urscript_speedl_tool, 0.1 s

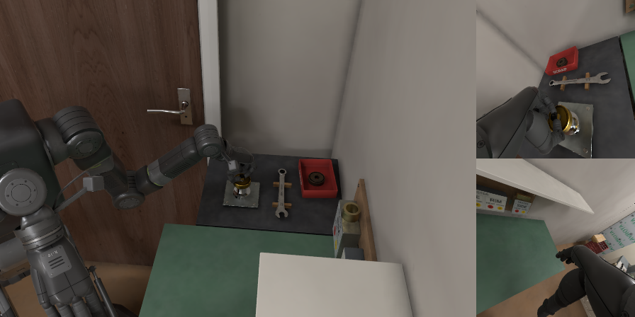R -253 681 380, 0 100 0, 57 0 -82, 96, tips 15 -12 123, 21 106 124, 4 106 125, -13 107 122, -28 104 102. L 14 984 978, 0 100 0, -84 0 -55, 4, tips 18 -33 105, 18 -60 107, 6 -44 69, -10 -40 61, -21 -40 55. Base. Camera 1059, 0 68 74, 100 0 0

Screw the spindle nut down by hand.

speedl(in_tool([0.002, -0.004, -0.001, 0.00, 0.00, 0.00]), a=5) # right
rq_move(0) # right
set_thumb([0.000, 0.000, 0.000]) # right
set_index([0.000, 0.000, 0.000]) # right
set_middle([0.000, 0.000, 0.000]) # right
set_ring([0.000, 0.000, 0.000]) # right
set_little([0.000, 0.000, 0.000]) # right
speedl(in_tool([-0.002, -0.003, 0.000, 0.08, 0.01, 2.05]), a=5) # left
rq_move(255) # left
set_thumb([0.005, -0.003, 0.009]) # left
set_index([0.001, 0.013, 0.002]) # left
set_middle([0.000, 0.000, -0.011]) # left
set_ring([0.000, -0.008, -0.009]) # left
set_little([0.008, -0.011, -0.008]) # left
set_base([0.000, 0.000, 0.00])
